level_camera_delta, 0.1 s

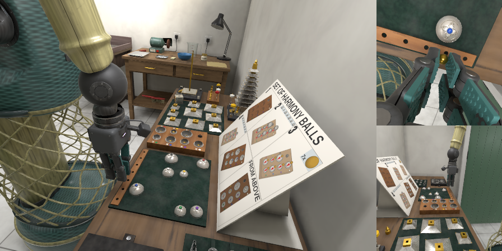R -150 362 349, 1 100 -1, -16 0 -99, 12. Camera 429, 4 52 85, 100 -8 0

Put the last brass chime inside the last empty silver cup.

R512489549501500501497
